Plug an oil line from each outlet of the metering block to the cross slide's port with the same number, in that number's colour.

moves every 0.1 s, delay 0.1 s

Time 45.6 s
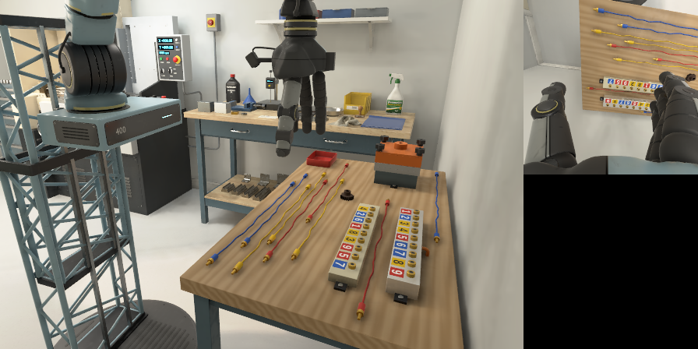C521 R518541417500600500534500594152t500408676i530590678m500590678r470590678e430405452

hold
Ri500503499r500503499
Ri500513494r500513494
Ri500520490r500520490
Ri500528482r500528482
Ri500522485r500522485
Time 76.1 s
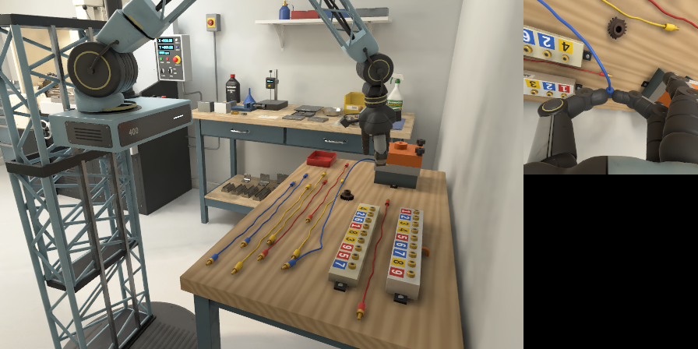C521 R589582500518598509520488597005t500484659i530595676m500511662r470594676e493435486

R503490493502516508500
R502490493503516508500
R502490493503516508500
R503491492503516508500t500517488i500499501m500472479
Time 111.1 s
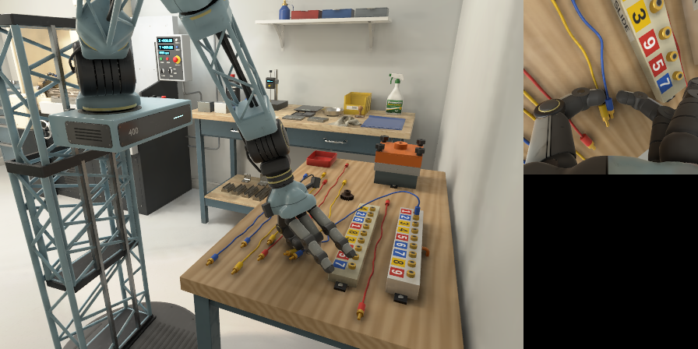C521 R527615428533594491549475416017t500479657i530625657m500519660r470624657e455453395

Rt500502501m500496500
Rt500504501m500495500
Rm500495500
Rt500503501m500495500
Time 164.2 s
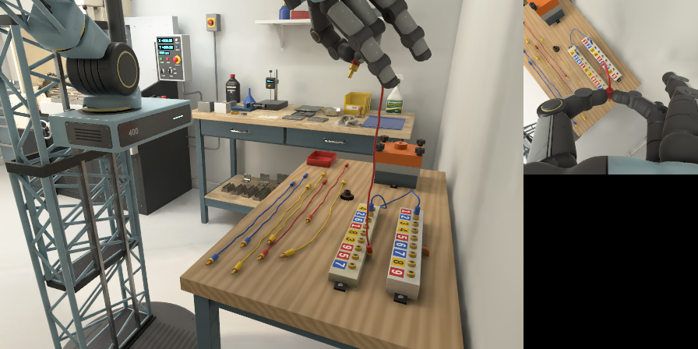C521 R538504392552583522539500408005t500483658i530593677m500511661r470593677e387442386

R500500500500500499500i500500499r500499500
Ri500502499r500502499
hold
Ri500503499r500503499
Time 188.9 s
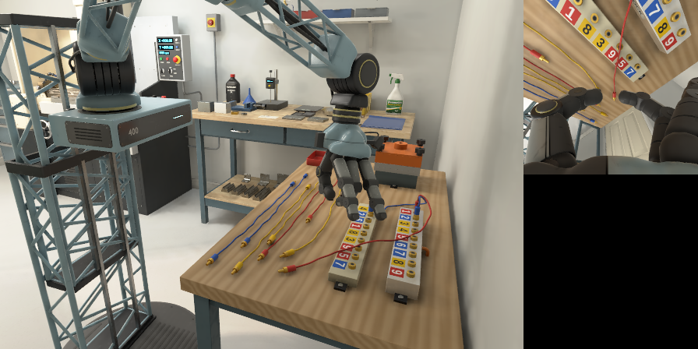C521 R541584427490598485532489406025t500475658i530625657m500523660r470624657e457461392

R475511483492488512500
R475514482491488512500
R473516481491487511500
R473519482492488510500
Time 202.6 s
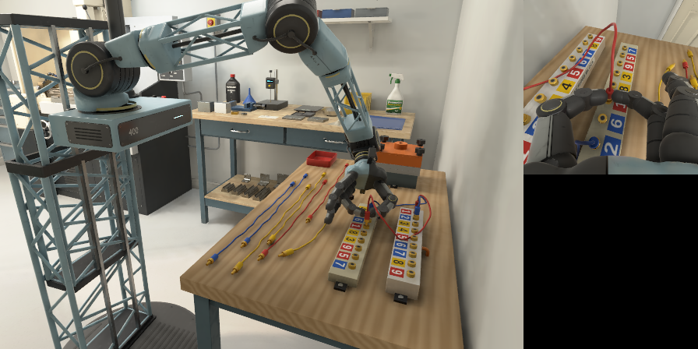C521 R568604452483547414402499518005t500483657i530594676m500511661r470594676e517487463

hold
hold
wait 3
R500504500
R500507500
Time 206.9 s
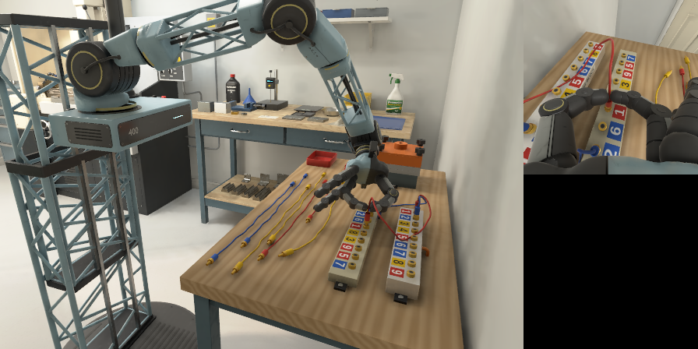C521 R568598450483547414402499518001t500485658i530624657m500509661r470624657e515483461

R500506500t500505499m500494499
R500510500t500503499m500498499
R500511500t500507496i500497502m500488493r500497502e502510498
R500513500t500513491i500493506m500479485r500493506
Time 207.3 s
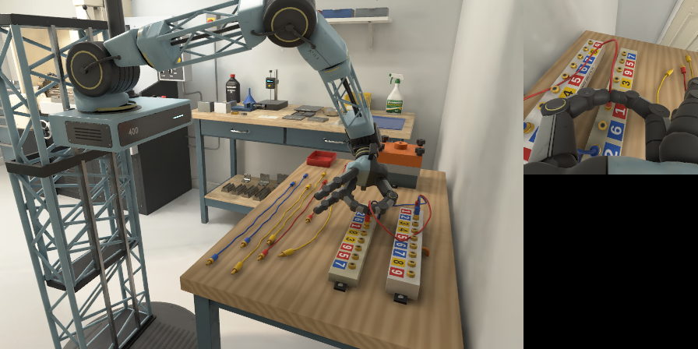C521 R568601450483547414402499518000t500487658i530624658m500507661r470623658e516485461

R500514500t500518488i500493506m500472478r500492506
R500515501t500517489i500492506r500492506
R499517502i500492506m500473480r500492506
R499519502i500492506m500473481r500492505
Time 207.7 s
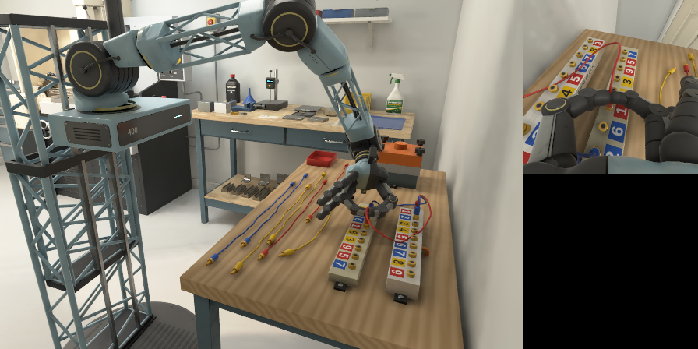C521 R568602449483547413402500519000t500489657i530614665m500506659r470614665e516487461

R499519502500499501500i500492505r500492505
Ri500492505r500492505
Ri500492505r500492505
Ri500492505r500492505
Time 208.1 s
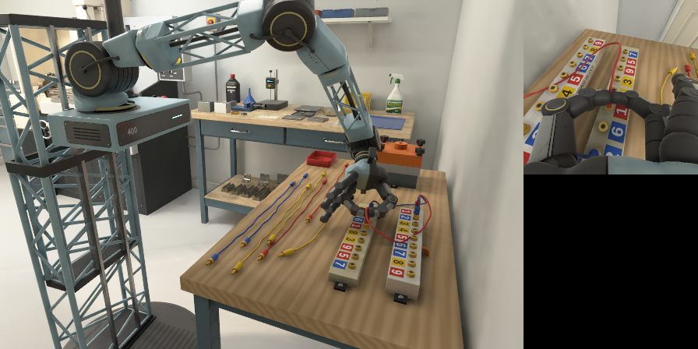C521 R568602449484548414402500518000t500489657i530605671m500506659r470605671e516486461

R500513503t500514491i500496502m500477484r500497502
R500504503t500503496i500508495m500492493r500509495
R500496506t500491500i500520486m500510500r500519487
R501490511t500487501i500520486m500517501r500521485
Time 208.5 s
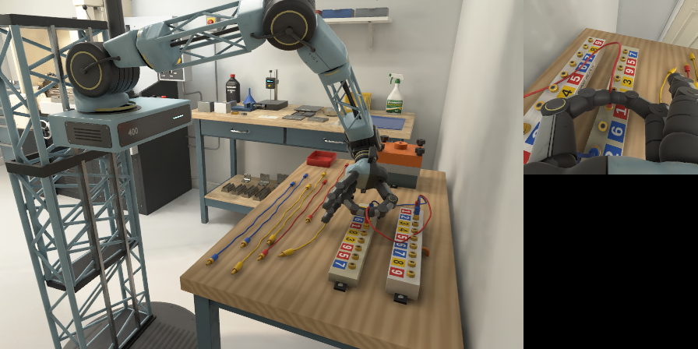C521 R568602450484548414402499518000t500487656i530609669m500507658r470609669e516485461

R502483515t500486502i500515488m500519502
R502477515500499500500t500491502m500512502r500508493
R501476512502497500500t500497501i500504497m500504501
R499478508505493500500
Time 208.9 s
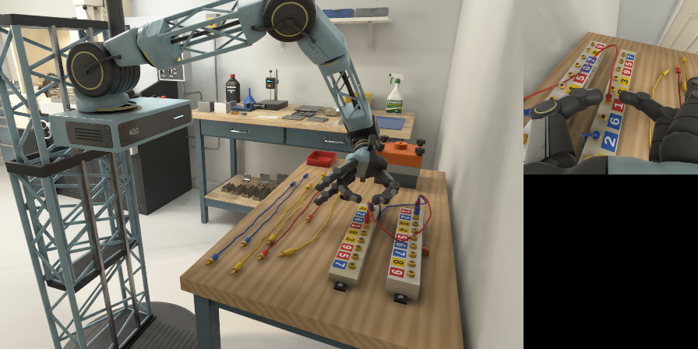C521 R569593456486549414401499515026t500475658i530624657m500524660r470624658e514478463

R496480504507489501500m500499500
R493479502509487501500
R490480499510486502500e475462473
R487485495511485502500
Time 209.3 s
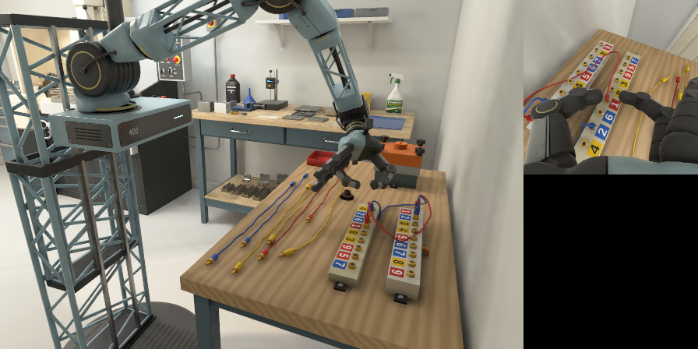C521 R567584457501559419400497496025t500475658i530625657m500523660r470624657e506463455

R484490491511485503500
R483493490511485504500
R484496490510485504500
R485498490510485505500
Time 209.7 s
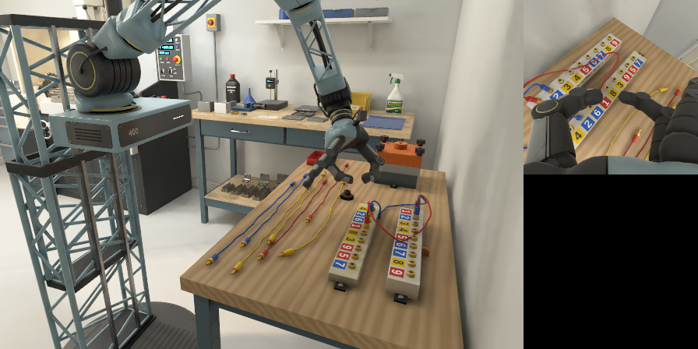C521 R560581454516571431404494472025t500475658i530625657m500523660r470624657e493449443

R486499490510485506500
R486498490510485506500
R486498490509485506500
R486499491509485507500
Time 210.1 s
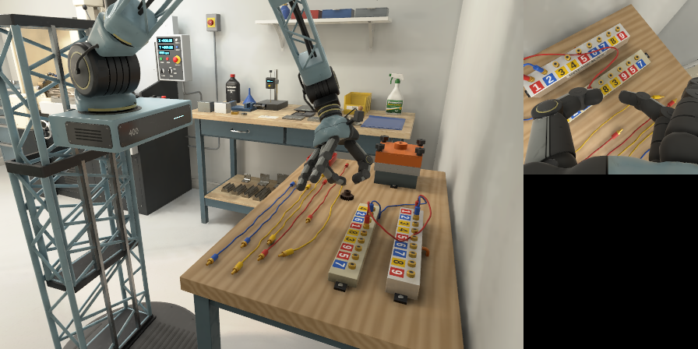C521 R555581450523580444412492453025t500475658i530625657m500523660r470624657e484443434

R487500491509485508500e472491473
R488500491508485508500e473493474
R488500490508485508500e474494478
R488499492507485509500e475496480
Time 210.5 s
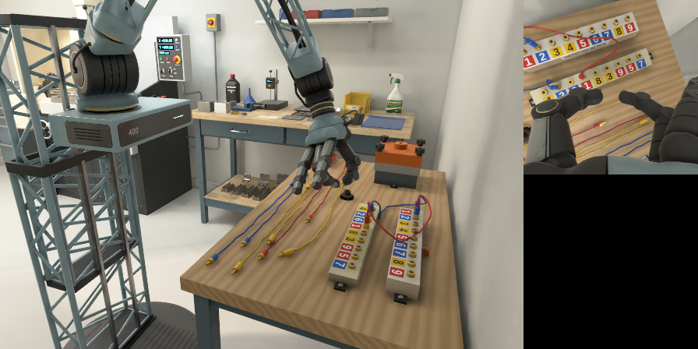C521 R549581446524589461429489430025t500475658i530625657m500523660r470624657e469437421

R488499492506485510500
R489501491506485510500
R489501491505486510500
R488501492505486510500
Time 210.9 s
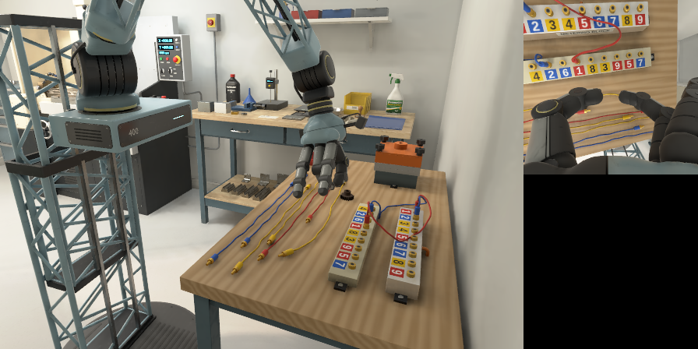C521 R543581443518595473448486416025t500475658i530625657m500523660r470624657e461437414

R488502492504485511500
R489502492503485511500
R489502492502485511500
R488503492502485511500
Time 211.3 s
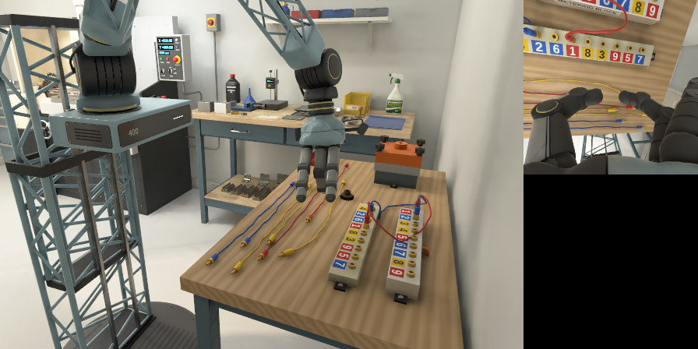C521 R538581439507598480471483406025t500475658i530625657m500523660r470624657e457441407

R488503492501485511500
R489504492500485512500
R489505493499485512500
R488506493499485511500
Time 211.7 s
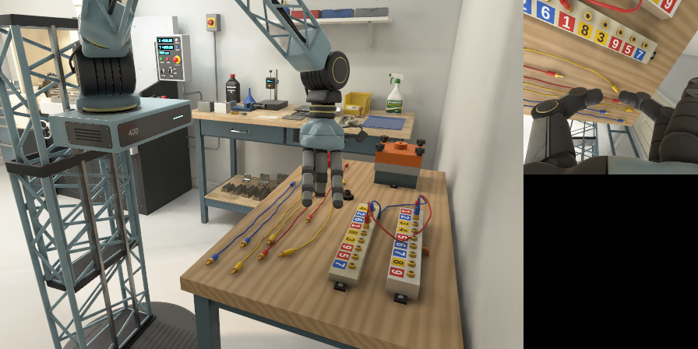C521 R533583436495598481497481402025t500475658i530625657m500523660r470624657e457445403

R487507492498485511500
R487507492497486511500
R488509493496486511500
R488510493495485511500e514510502
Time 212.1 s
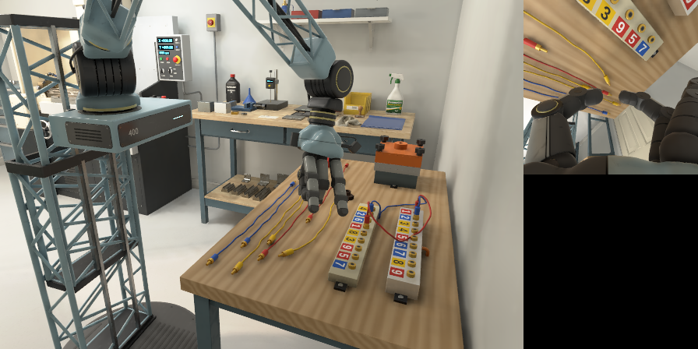C521 R527586433484596475522479405025t500475658i530625657m500523660r470624657e460449403

R487512492494485510500
R486515492494485510500
R486517493494486509500
R488518494494488508500
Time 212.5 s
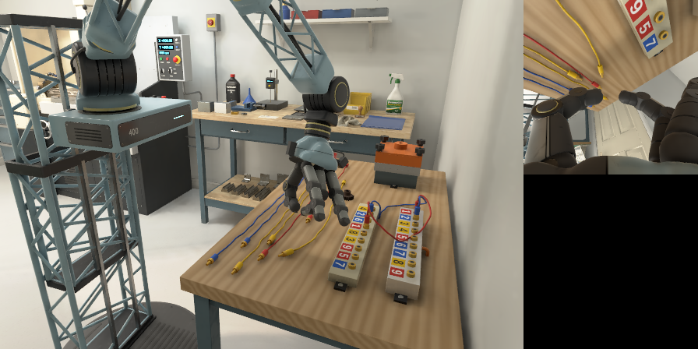C521 R521593429478590463546476414025t500475658i530625657m500523660r470624657e467453405

R490519495494490506500
R493518497496493504500
R496513498
hold
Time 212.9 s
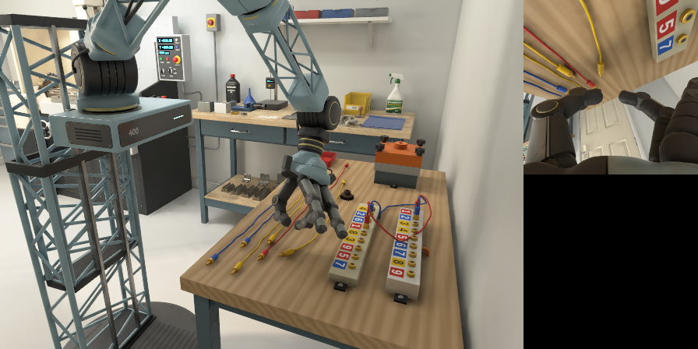C521 R518600427476586455556475421025t500475658i530625657m500523660r470624657e473457406

R500501500
hold
hold
hold
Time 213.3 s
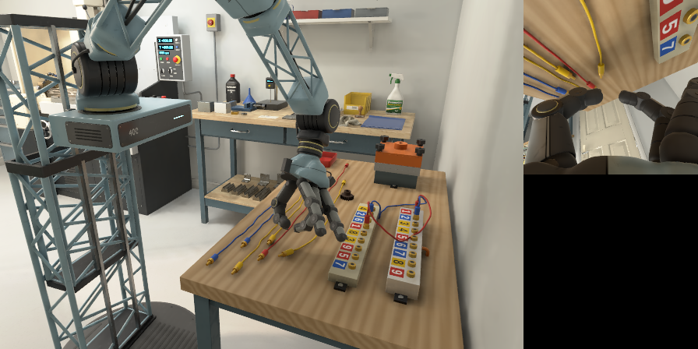C521 R518600427476586455556474421025t500475658i530625657m500523660r470624657e473458406

R500505501499501501500
R500511502498502501500
R500515502498503502500
R499516502498505503500
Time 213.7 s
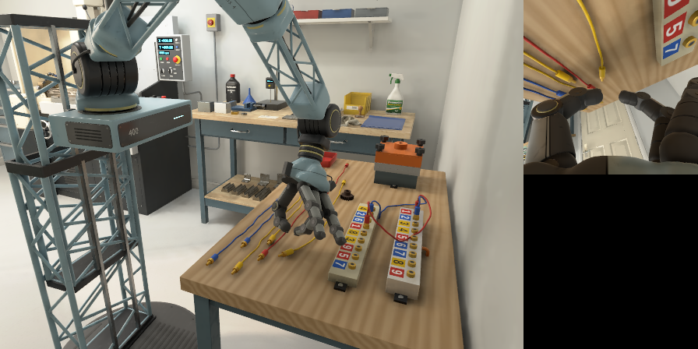C521 R518604427473585454554474420025t500475658i530625657m500523660r470624657e476461407

R500517502498505503500e514521501
R501517501498503502500
R500515500
R500513500
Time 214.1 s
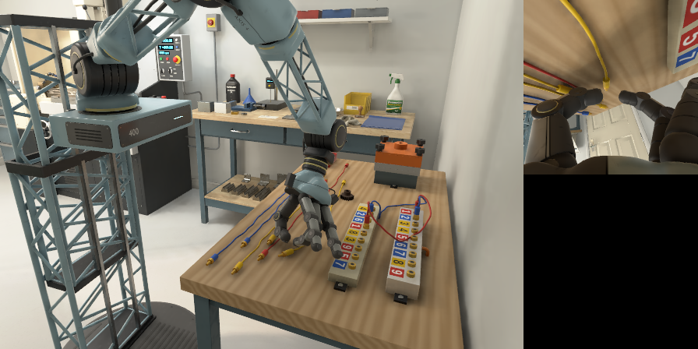C521 R518611428468583454551474418025t500475658i530625657m500523660r470624657e482469408

R500511501500500500500
R500508501
R500506500
R499504500
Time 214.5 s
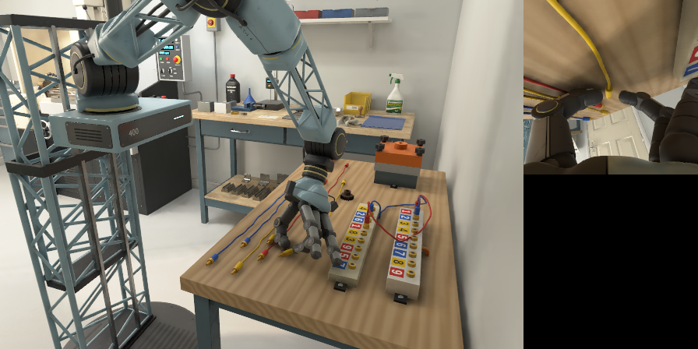C521 R518615428468583454551474418025t500476658i530625657m500523660r470624657e483472408

R500504499
R500504499
hold
hold
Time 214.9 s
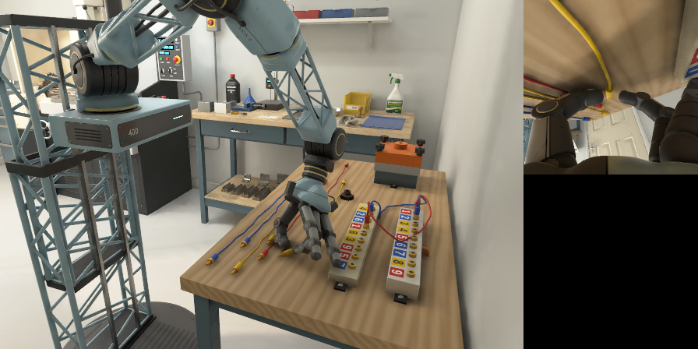C521 R518615428468583455551475418024t500476657i530625657m500523660r470624657e483472407

R500505499t500498501
R500506499
R500506499
hold
Rt500497502
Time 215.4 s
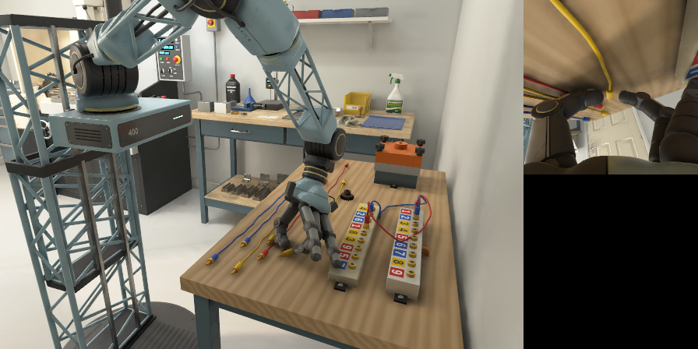C521 R518615428467583455551476417024t500477657i530625657m500523660r470624657e483472407

hold
Rt500500502m500498500
Rt500504501m500495500
Rm500495500
Rt500504501m500495500
Rt500504501m500495500
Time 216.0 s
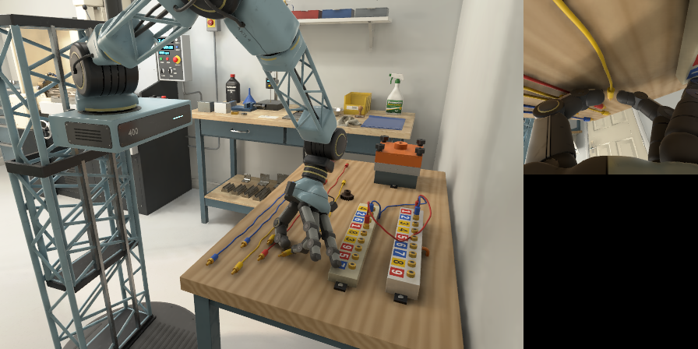C521 R518615429467584456551476417017t500479657i530625657m500518660r470624657e483472407

Rm500495500
Rt500504500m500495500
Rt500505500m500495500
Rm500495500
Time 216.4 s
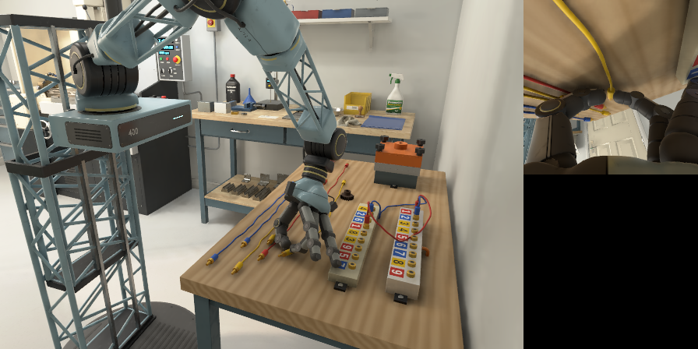C521 R518615429468583456551476417010t500481658i530625657m500513660r470624657e483472407

Rt500505500m500494500
Rt500501500m500499499
Rt500506497i500498502m500489493r500498502
Rt500512492i500495504m500479485r500496504
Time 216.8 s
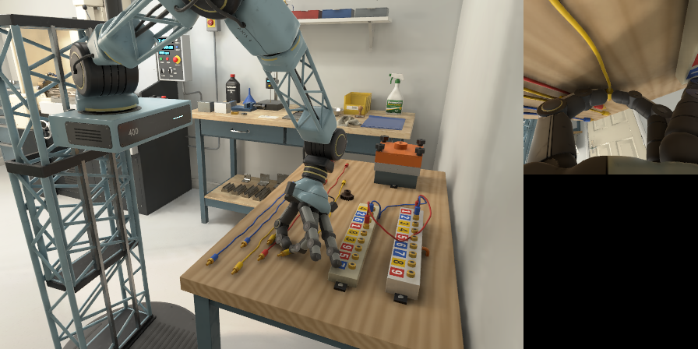C521 R518616429468583455551475418005t500483658i530625657m500511661r470624657e483472407

Rt500517489i500491507m500472479r500493506
Ri500492507r500492506
Rt500518489i500492506m500471479r500492506
Rr500492506
